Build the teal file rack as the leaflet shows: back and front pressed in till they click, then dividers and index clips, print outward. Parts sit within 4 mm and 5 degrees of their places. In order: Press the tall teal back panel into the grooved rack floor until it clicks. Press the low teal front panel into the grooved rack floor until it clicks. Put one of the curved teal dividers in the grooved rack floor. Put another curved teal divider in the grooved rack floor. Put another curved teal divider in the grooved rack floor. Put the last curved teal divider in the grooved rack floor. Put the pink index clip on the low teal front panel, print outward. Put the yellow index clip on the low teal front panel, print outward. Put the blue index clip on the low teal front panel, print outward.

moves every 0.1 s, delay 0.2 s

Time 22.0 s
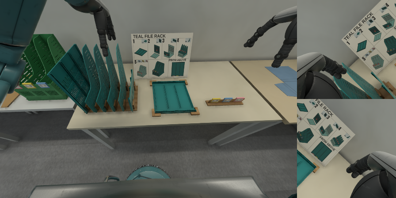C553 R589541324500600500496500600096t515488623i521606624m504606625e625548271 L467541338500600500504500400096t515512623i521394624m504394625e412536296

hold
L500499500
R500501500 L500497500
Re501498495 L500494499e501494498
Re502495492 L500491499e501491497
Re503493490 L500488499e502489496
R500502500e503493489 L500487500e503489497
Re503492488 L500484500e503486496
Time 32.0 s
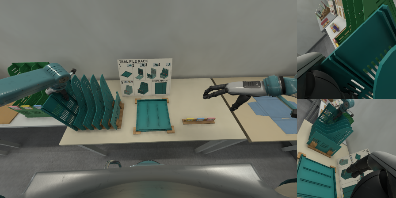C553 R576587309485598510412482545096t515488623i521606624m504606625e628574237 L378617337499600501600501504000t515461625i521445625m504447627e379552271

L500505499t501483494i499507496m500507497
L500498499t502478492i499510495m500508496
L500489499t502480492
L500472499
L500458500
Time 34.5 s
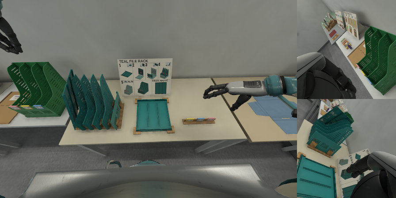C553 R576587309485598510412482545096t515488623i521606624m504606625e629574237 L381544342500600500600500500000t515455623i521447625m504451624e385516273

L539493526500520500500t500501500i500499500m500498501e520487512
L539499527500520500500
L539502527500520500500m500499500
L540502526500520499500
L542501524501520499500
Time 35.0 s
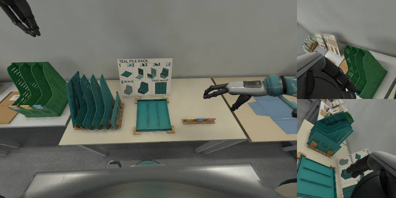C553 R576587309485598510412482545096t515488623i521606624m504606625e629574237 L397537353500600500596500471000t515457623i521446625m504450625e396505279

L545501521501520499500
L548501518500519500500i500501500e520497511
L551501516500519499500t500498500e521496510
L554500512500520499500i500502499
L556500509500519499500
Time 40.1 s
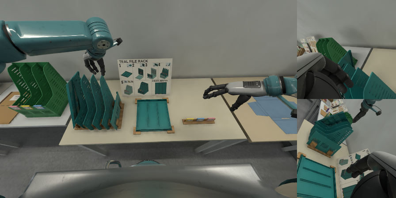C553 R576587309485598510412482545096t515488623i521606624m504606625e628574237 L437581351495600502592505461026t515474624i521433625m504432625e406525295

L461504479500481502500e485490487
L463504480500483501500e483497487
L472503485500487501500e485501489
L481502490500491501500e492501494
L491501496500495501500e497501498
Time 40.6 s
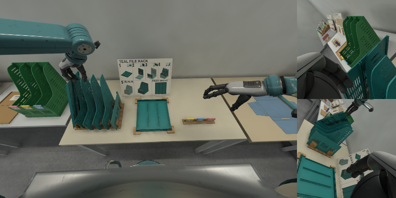C553 R576587309485598510412482545096t515488623i521606624m504606625e628574237 L418583341492600501599508492026t515474624i521433625m504432625e397519287

hold
L500500500
hold
hold
L499494505500499501500t500498500
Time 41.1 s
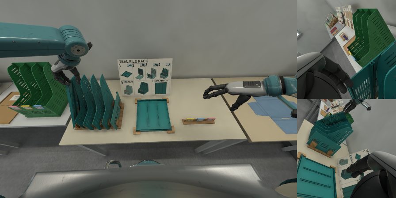C553 R576587309485598510412482545096t515488623i521606624m504606625e629574236 L411584337491600500600509503026t515474624i521433625m504432625e395520285

L498490510499498503500t500492498i499504499m500502499
L492492514499495506500t500498500i500501500m500501500
L486499516498492510500t500493498i500504499m500502499
L481504517498490512500t501490497i500506498m500504499
L481507516498490512500t500501500i500499500m500500501
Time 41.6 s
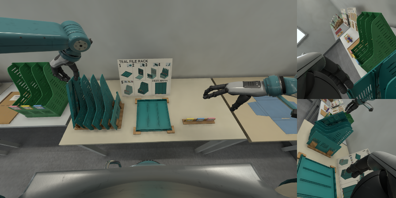C553 R576587309485598510412482545096t515488623i521606624m504606625e628574237 L408581341486599498599514509020t515470624i521435625m504434625e398519287

L481514511499492510500t500499500i500501500m500501500
L483521506499494508500t499508502i500496502m500499501
L486525500500496505500
L490526495e499511502
L492526493
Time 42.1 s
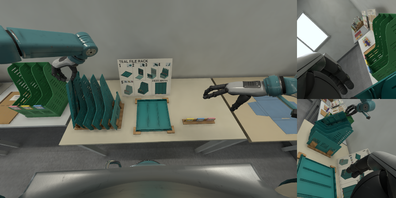C553 R576587309485598510412482545096t515488623i521606624m504606625e629574237 L398588347469595491592532522017t515468623i521436625m504435625e406526295

L493525492
L491522493500500499500
L489518493500499497500
L487509494501498496500
L486500496502498494500
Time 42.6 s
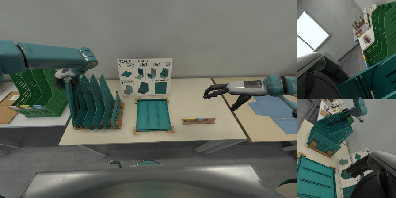C553 R576586309485598510412482545096t515488623i521606624m504606625e629574237 L394599343469595491592532523021t515471624i521435626m504435625e404531294

L485496496501498493500
L485496496501498493500
L485496496501497494500
L485496496501497494500t501500501
L485497496501497493500
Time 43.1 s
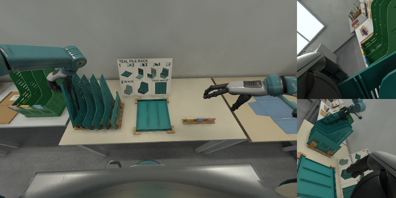C553 R576586309485598510412482545096t515488623i521606624m504606625e629574237 L387601341479597492594522527022t515472624i521435626m504435625e397531290

L485497495502498493500
L485498495502498494500
L485499495501498494500t500499499e490496490
L485499495501497493500
L485499495501497493500
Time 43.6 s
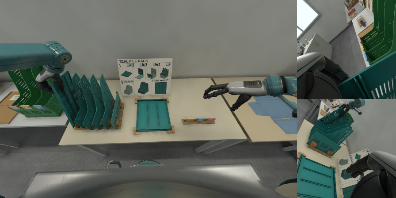C553 R576586309485598510412482545096t515488623i521606624m504606625e629574237 L380599339491599494594511531022t516472625i521435626m504435625e390530284

L485499495501498494500
L485499495501498494500
L486500495501498494500
L488500495501498495500
L493500497501499497500
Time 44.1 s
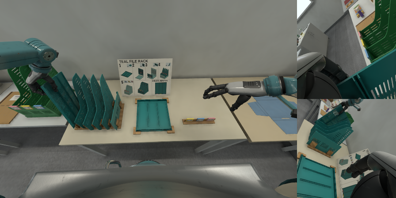C553 R576587309485598510412482545096t515488623i521606624m504606625e628574236 L373599336503600495593499536022t516471624i521435626m504435625e385530278

hold
hold
hold
hold
hold
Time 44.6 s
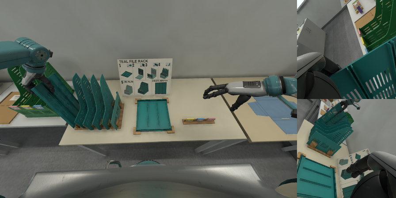C553 R576587309485598510412482545096t515488623i521606624m504606625e628574236 L370599335508600497593494537022t516471624i521435626m504435625e383530276

L499505506498500500500
L499509512496500499500
L499512517495500499500
L498514519494501500500
L499515519494501500500
L499515518495501500500
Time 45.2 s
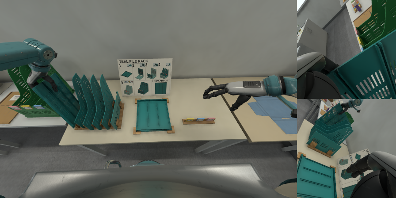C553 R576587309485598510412482545096t515488623i521606624m504606625e629574236 L369602339509599492593495538022t516471624i521435626m504435625e388533282

L500515512497500500500
L500515505t500499500i500503500m500503500
L500511501500500501500t500496500i500506500m500505500
L500507499m500505500
Li500506500m500505500
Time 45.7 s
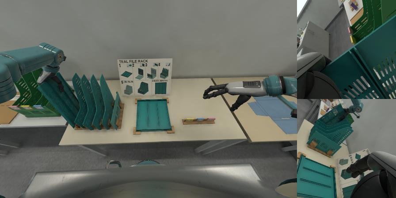C553 R576587309485598510412482545096t515488623i521606624m504606625e628574236 L369611346510598484593497537020t516471624i521436626m504436625e401543293

Lt499503500i500506500m500505500
Li500506500m500505500
Li500506500m500505500
Li500506500m500505500
Lt500499500i500503499m500503500
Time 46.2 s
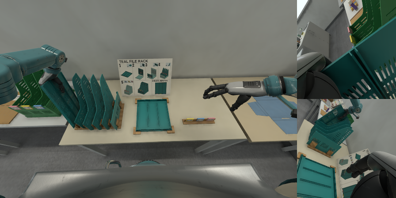C553 R576587309485598510412482545096t515488623i521606624m504606625e628574236 L369612345509598484593498537011t515471624i521445626m504444625e401543293

Lt501493499i499505498m500502499
Lt500497501i500501500m500502500
Lt500495500m500502500
Lt500496500
Lt500494500
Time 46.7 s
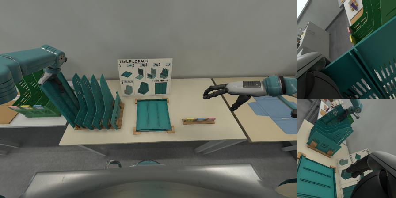C553 R576587309485598510412482545096t515488623i521606624m504606625e628574236 L369612345509598484593498537003t515468624i521450625m504448625e401543293

Lt500495499i500505498m500501499
L500497499t501488496i499510496m500504498
L500491498t502480492i498514494m501507497
L499482496501502501500t502478491i498514493m501507496
L500474494504505501500i499515493m501507496e475472481
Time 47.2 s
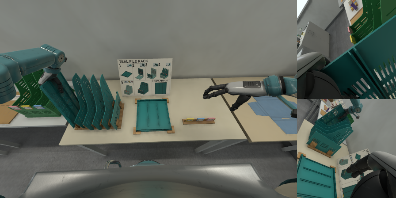C553 R576587309485598510412482545096t515488623i521606624m504606625e629574236 L369611345509598484593497537000t515465624i521451625m504450625e401543292

L501473492508508502500m500507496
L502478491510510502500
L503485491511511503500
L503489493511512503500
L503491493511512502500
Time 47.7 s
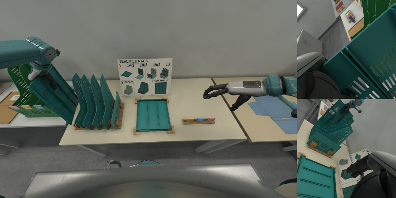C553 R576587309485598510412482545096t515488623i521606624m504606625e629574237 L369600342504600495597497525000t515463624i519451625m504451625e388531282

L502491494511511502500e478503471
L502493495509509502500e484505476
L501495497506507502500
L501497499504504501500
hold
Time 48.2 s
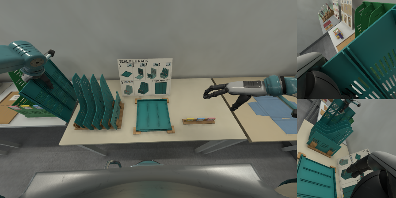C553 R576587309485598510412482545096t515488623i521606624m504606625e629574237 L370595340500599513600500506000t515463624i519451625m504451625e377530267

hold
L500499500
hold
L501498500
L500491500
L500481500
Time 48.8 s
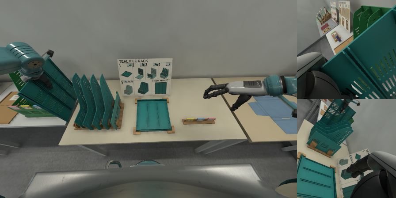C553 R576587309485598510412482545096t515488623i521606624m504606625e629574236 L370595340499599516600500503000t515463624i519451625m504451625e375530265

L500467500
L500455500
L500447500e501482495
L500444500e503481498
L500443501e505480500
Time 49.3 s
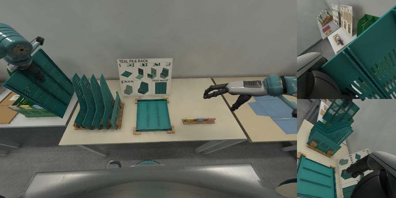C553 R576587309485598510412482545096t515488623i521606624m504606625e629574236 L370580340500599516600500503000t515463624i519451625m504451625e375527263

L500444501e507480503
L501443502e509479504
L505444503500502500500e511478506
L516451509500506500500e514478509
L527460516500511501500
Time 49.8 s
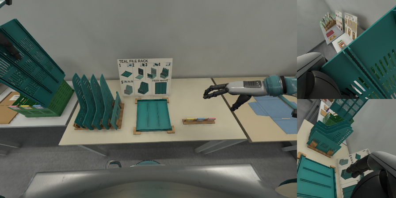C553 R576587309485598510412482545096t515488623i521606624m504606625e629574236 L370550340500599516600500503000t515463624i519451625m504451625e378516263

L538475522499516501500
L544489525499518501500
L547498526500519500500t501480492i500516493m501506497
L547500526500519500500e517494516
L547501526500520500500e518494517
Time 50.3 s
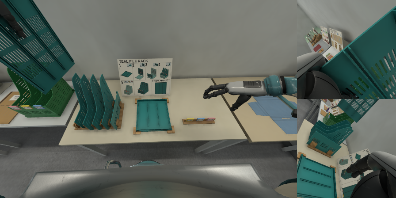C553 R576587309485598510412482545096t515488623i521606624m504606625e629574236 L388536350502599514598501479000t515463624i519451625m504451625e386508270

L548500525500520500500t501479492i498512495e519495517
L549501523500519500500i497509496m500507496e520497517
L550501520500519500500t502478491i497508496e520498516
L552500517500519500500t503477491i496506497e520498515
L554499514500519500500i498511495e521498514
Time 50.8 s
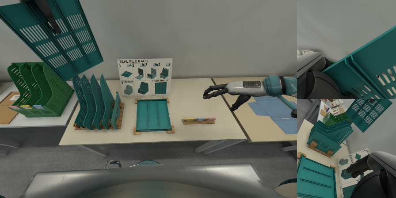C553 R576587309485598510412482545096t515488623i521606624m504606625e629574236 L413537363507599512585501447000t514465624i522454624m504450625e396505279

L555499510500519500500e521498513
L555499508500519500500t503480492i500516493m501507497e522498513
L555499508500518500500i502518492m501506497e523500513
L555500507500518500500e525500513
L555504507500518500500t503479492i500515493e526502513
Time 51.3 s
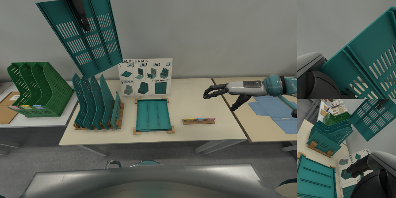C553 R576587309485598510412482545096t515488623i521606624m504606625e629574236 L438537369509599509564501423000t514463624i517451625m504451624e407504287

L553510507500517500500i499512495e525505513
L548521505500515500500e521510513
L543532503500513500500e516514512
L537540501500512500500e512517511
L533544500500510499500e509519510
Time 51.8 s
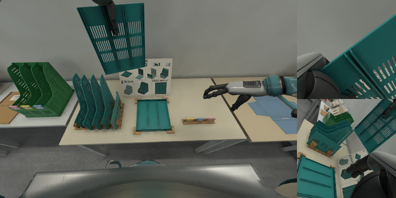C553 R576587309485598510412482545096t515488623i521606624m504606625e628574236 L468544372511599505536500407000t514464624i520452625m504451625e420507294

L531546500500509499500e511521511
L531546500500509500500e512523510
L531546500500509500500e516522510
L531546500500509500500
L530545500500509500500
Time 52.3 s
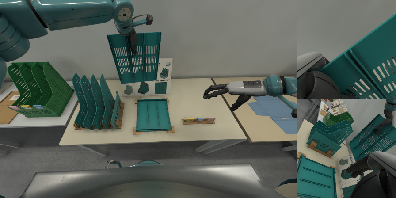C553 R576587309485598510412482545096t515488623i521606624m504606625e629574236 L486567373511599502518500402000t514464624i520452625m504451625e427517300

L530546500500509500500
L530547500500508500500
L528548500500508500500e524527504
L521548500500506500500e519527501
L513546500500504499500e515528501
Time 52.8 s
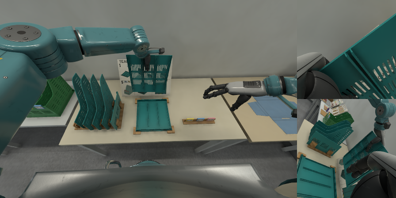C553 R576587309485598510412482545096t515488623i521606624m504606625e629574236 L502592373511599500503499400000t514464624i520452625m504451625e438531304

L506537500e510522500
L502524500
L500511500501500500500
hold
Lt504478491i500513494m500507496
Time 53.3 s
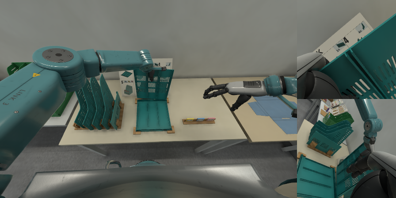C553 R576587309485598510412482545096t515488623i521606624m504606625e629574236 L507611373511599499498499400000t514464624i520452625m504451625e445543304

hold
hold
L500500502499495499500i502517493m501505498
L500501503498490499500
L500502502499492499500e507508500
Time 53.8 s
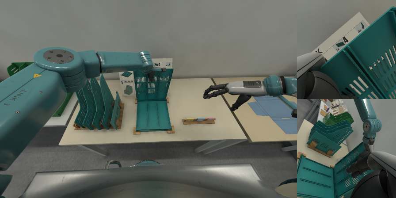C553 R576587309485598510412482545096t515488623i521606624m504606625e629574236 L507611373511599499498500400000t514464624i517451625m503452624e445543304

L500502501t504478492i500513495m501506497
L499502500500499500500i499511495
L499502500
Lt504478491i501515493m500506496
hold
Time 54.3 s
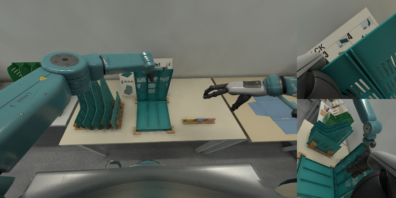C553 R576587309485598510412482545096t515488623i521606624m504606625e629574236 L507613374512599499508498400000t514465624i518452624m505452625e447546304

Li501513494
Li499510496
hold
L501499498i499513494
L502500496500499500500i497510496
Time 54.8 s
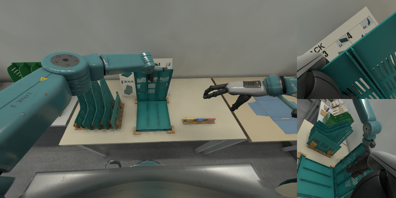C553 R576587309485598510412482545096t515488623i521606624m504606625e629574236 L506613374512599499507498400000t515464624i520452625m504451625e447546304

L502501496i497506498
L501503498i497503499
L501505499i498508496
L500506500i498511496e500509499
L500504500
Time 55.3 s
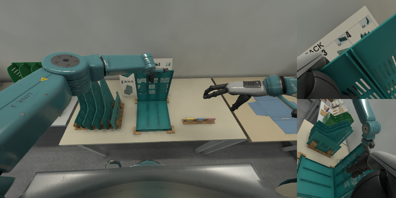C553 R576587309485598510412482545096t515488623i521606624m504606625e629574236 L507614372512599499508498400000t515464624i522452625m504451625e447546304

hold
hold
Li497510496
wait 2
L500500500
L500497500
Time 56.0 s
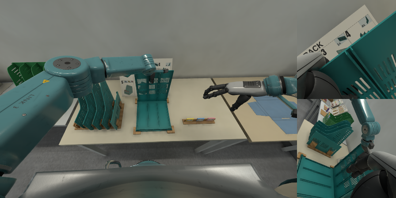C553 R576587309485598510412482545096t515488623i521606624m504606625e629574237 L507615373512599499508498400000t515464624i524452625m504451625e448548304

L500494500
L500491500
hold
hold
hold
